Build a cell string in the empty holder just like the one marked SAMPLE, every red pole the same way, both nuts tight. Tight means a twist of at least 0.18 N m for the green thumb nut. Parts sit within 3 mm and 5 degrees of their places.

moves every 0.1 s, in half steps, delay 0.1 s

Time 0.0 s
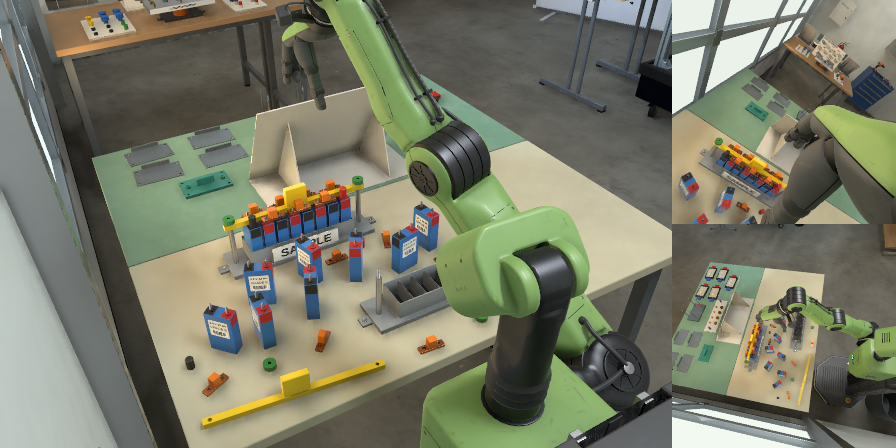C537 R482597478500600500454500589096t515488623i521606624m504606625r487607622e532601425

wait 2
Ri501500500r500489501
Ri502500500m501500500r500458494
Rm502500500r502437467
Rr503452448
Ri501500500r502481459
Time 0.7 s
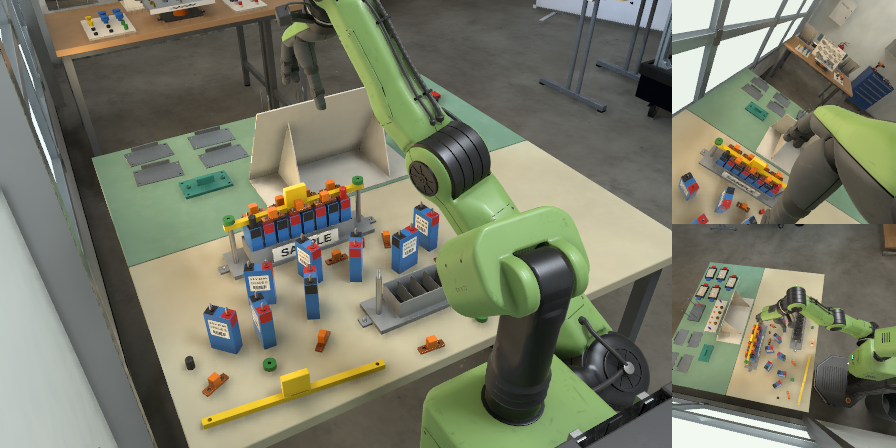C537 R482597478500600500454500589096t515488623i523605624m505606625r489548600e532601425

Rr501497481
Rr500499493
Rt500501500i500499500m500499500r500500495
Rt500509501i500488501m500491500
Rt500512501i500486501m500488500
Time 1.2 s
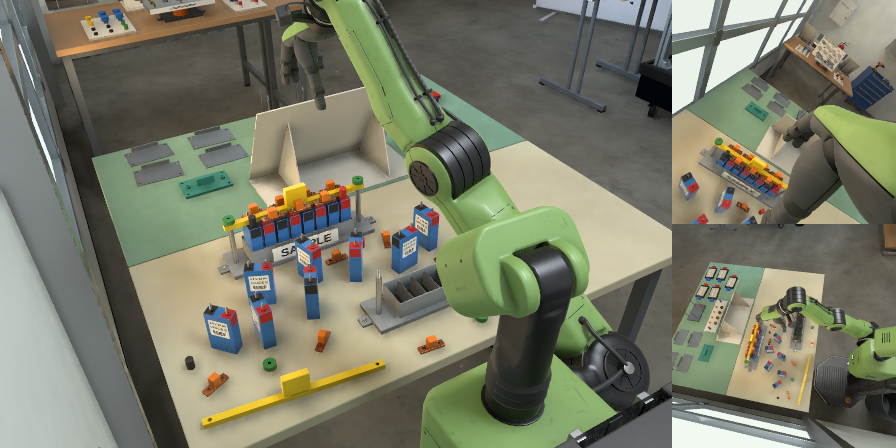C537 R482597478500600500454500589096t515489623i524604625m506605625r490540567e532601425

Rt500507501i500494500m500488500
Rt500505500i500497500m500495500
Rt500504500i500498500m500499500
Rt500514501i500492501m500496500r500500498
Rt500505500i500498500m500497500r500500499
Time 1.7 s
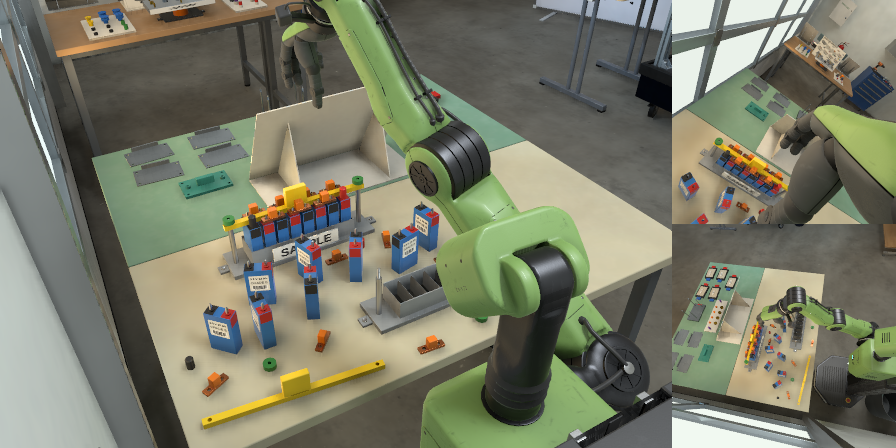C537 R482597478500600500454500589075t515502624i524591625m506593625r490540566e532601425

Rt500498500i500502500m501500500r500500501
Rr500500501
Rm500501500
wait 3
R500496500
R500488500e500490500
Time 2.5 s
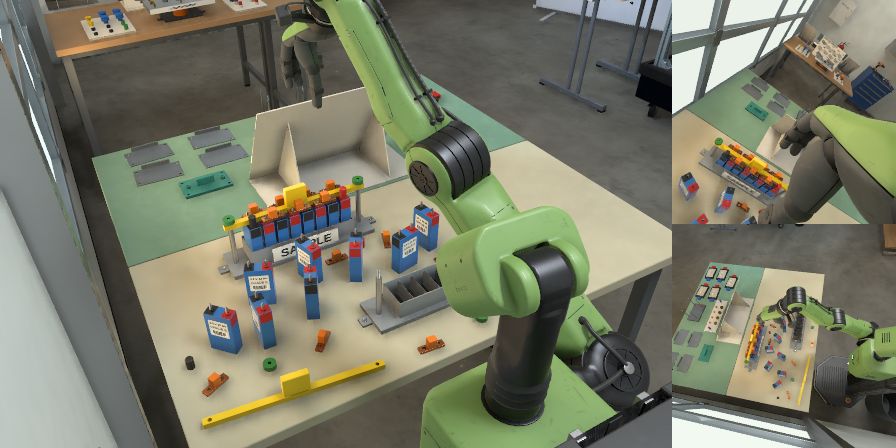C537 R482597478500600500454500589074t515503625i524591626m506591625r490540566e532601425

R500480500e498482502
R498474500e498474502
R500470500e500468500
R500462500e500462498
R500454500e502454496
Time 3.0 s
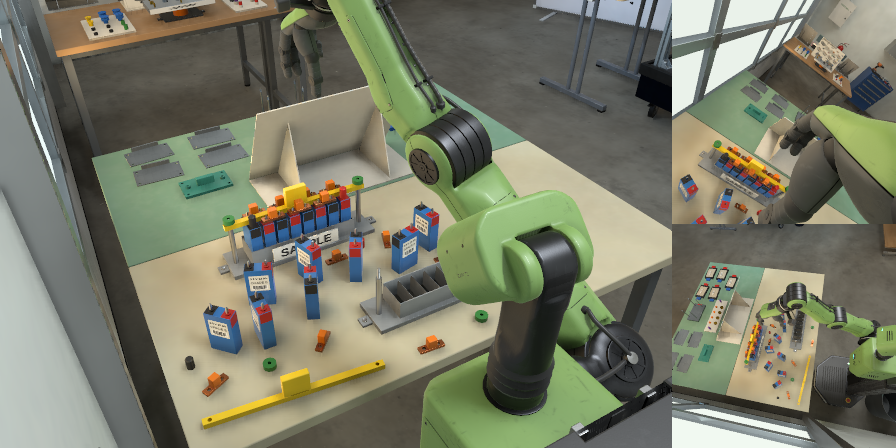C537 R482591478500600500454500589074t515503625i524591626m506591625r490540566e532595425

R500448500e503448494
R498444500e505444489
R498448500e503448494
R498452500e502452498
R498452502e502454498
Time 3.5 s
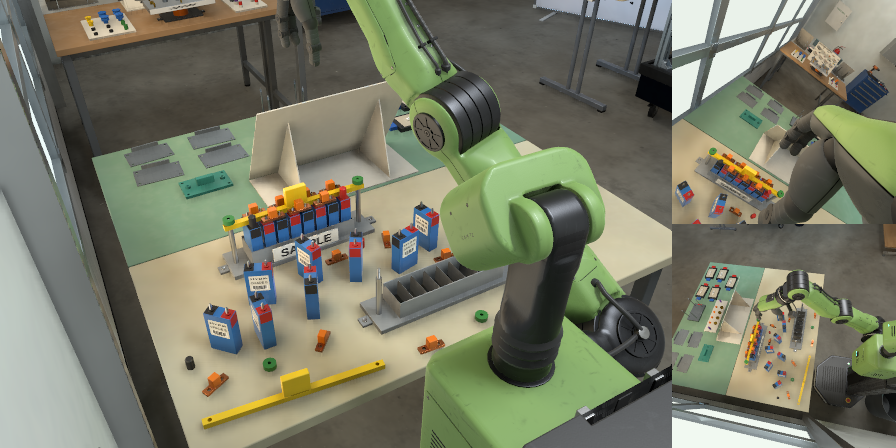C537 R482578478500600501455499589074t515503625i524591626m506591625r490540566e533582424

R498450502e502452498
R500450500e502454498
R500452500e500456500
R498454502e500456500
R498454502e500456500
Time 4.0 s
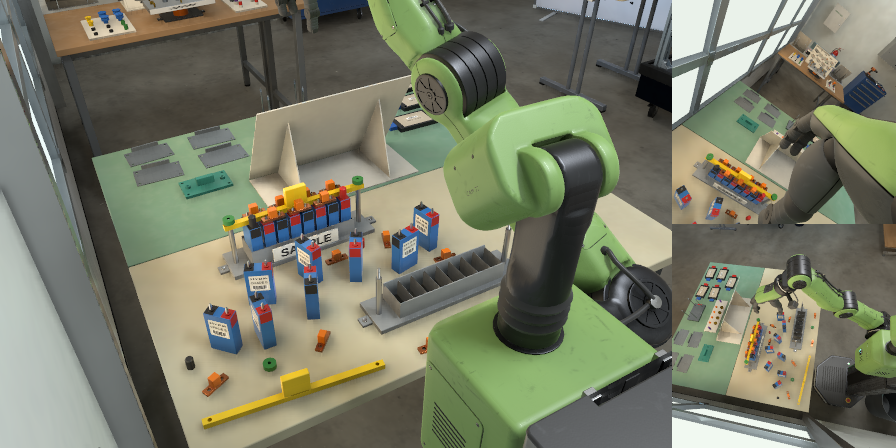C537 R482565478500600501455499589074t515503625i524591626m506591625r490540566e533569423

R498452502e500454498
R498450500e502454498
R498450500e502454498
R498454500e500456500
R498454502e500456500
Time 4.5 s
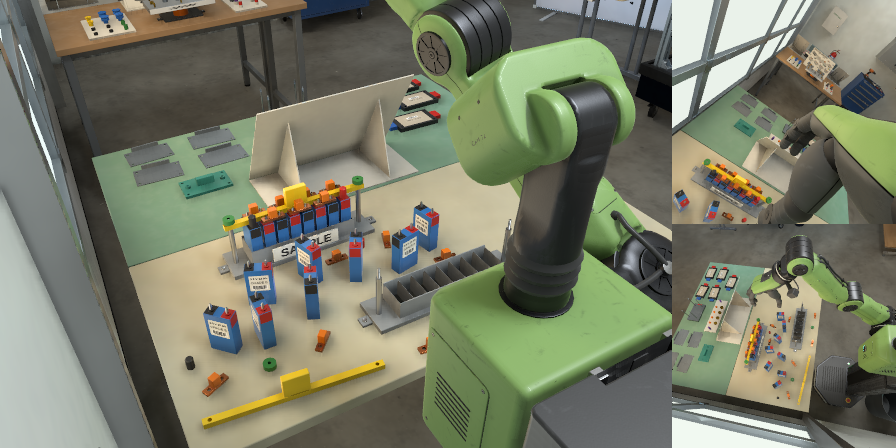C537 R482553478500600501455499589074t515503625i524591626m506591625r490540566e533557423

R498454502e500456500
R498450500e502454498
R500450500e502454498
R500452500e500454500
R498454502e500456500
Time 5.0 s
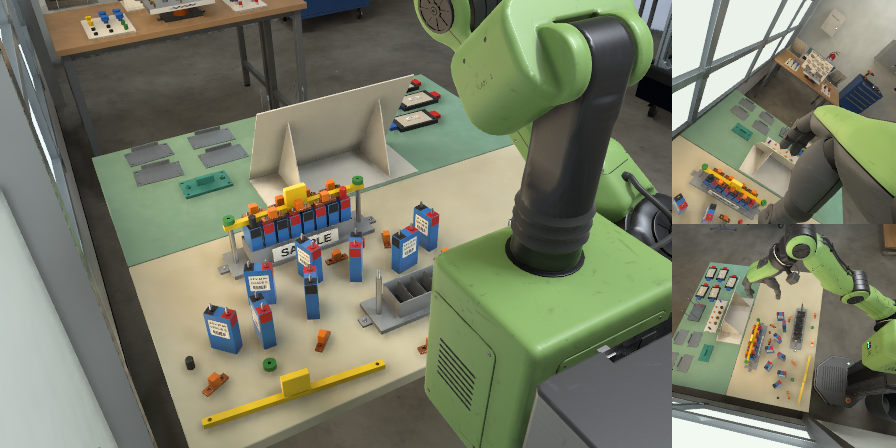C537 R482540478500600501455499589074t515503625i524591626m506591625r490540566e533544423

R498452502e502454498
R498452502e500454498
R498450500e500454498
R498452500e500454500
R498452500e500456500
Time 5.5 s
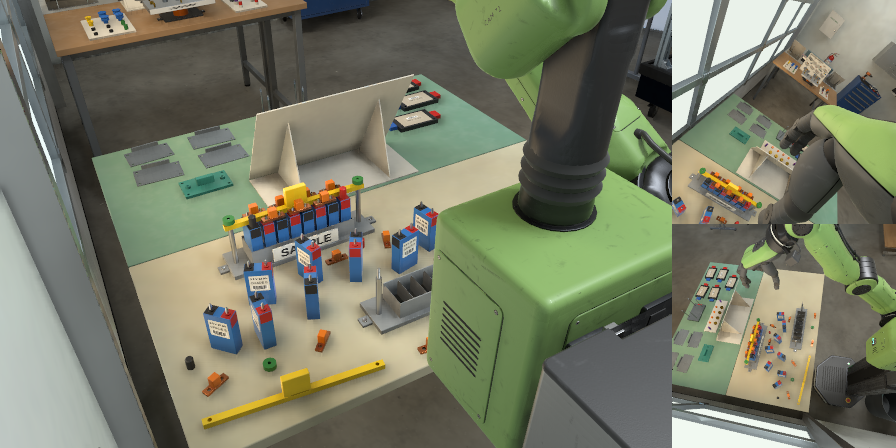C537 R482528478500600501455499589074t515503625i524591626m506591625r490540566e533532424

R498452500e500456500
R498454502e500456500
R500452502e502454498
R500452500e502454498
R500454500e500458502
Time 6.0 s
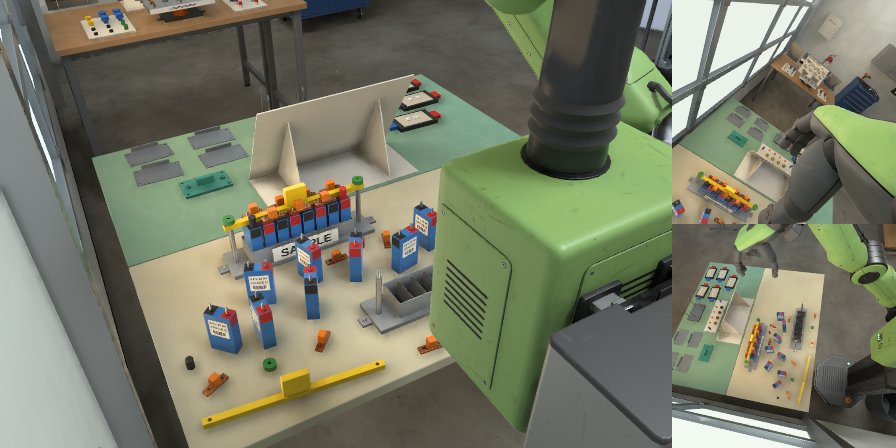C537 R482515478500600501455499589074t515503625i524591626m506591625r490540566e533519424

R498462500e495466509
R498470502e495474509
R498480502e498482504
R500486500e500488500
hold
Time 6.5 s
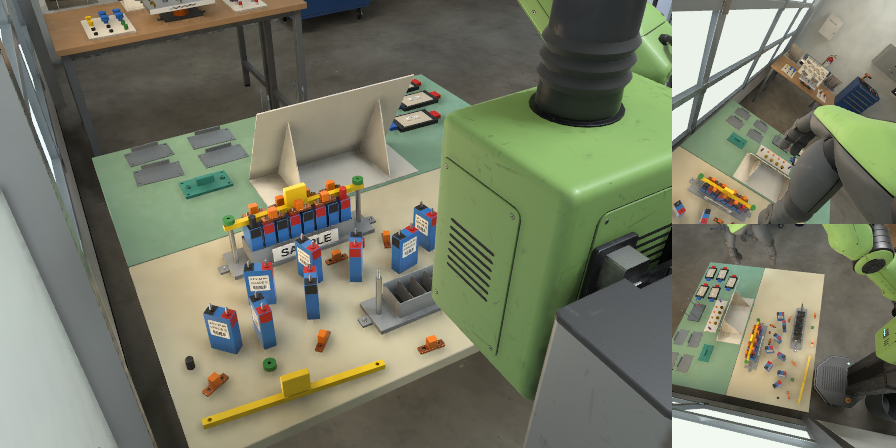C537 R482506479500600500454500589074t515503625i524591626m506591625r490540566e532510425

hold
hold
hold
R508514521498502502500
R518532545494504505500
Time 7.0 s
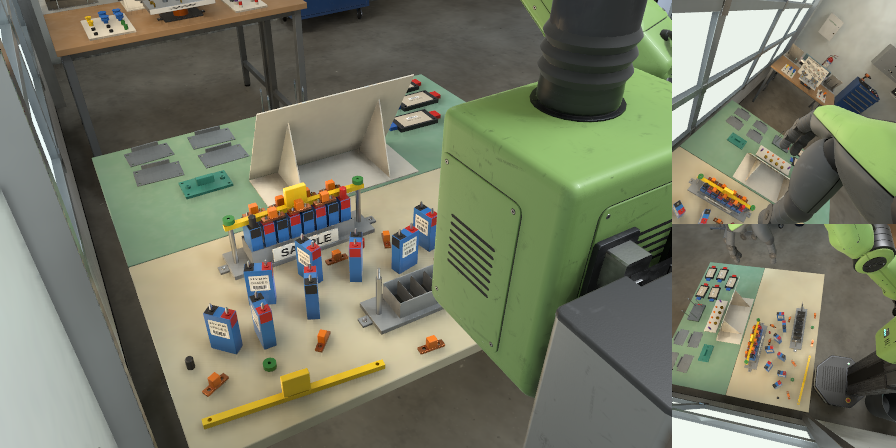C537 R482506479500600500454500589074t515503625i524591626m506591625r490540566e532510425

R528554568493504507500
R533566579493506507500
R537574581493508507500
R541576573495508507500
R540576563497510506500
